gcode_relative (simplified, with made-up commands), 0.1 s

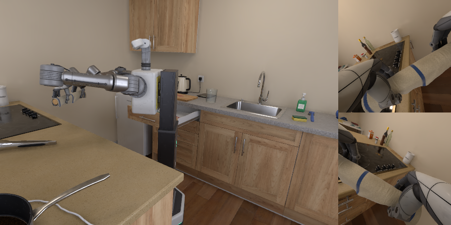R 625 -91 1053, 7 13 -99, 100 0 7, 29, tips 15 26 134, 25 72 136, 6 70 135, -11 72 131. L 627 86 1053, 6 -13 -99, -100 1 -6, 30, tips 15 -27 134, 25 -73 135, 7 -72 135, -11 -73 132. Base. Camera -279 1348 1400, 12 -95 -28, -99 -13 4

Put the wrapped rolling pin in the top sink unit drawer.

T1 G91 G1 X0.0 Y0.0 Z0.0 A0.0 B0.0 C0.0 S14.9
T2 G91 G1 X0.0 Y0.0 Z0.0 A0.0 B0.0 C0.0 S15.4
M100 (base) 2.1 -1.5 -0.8
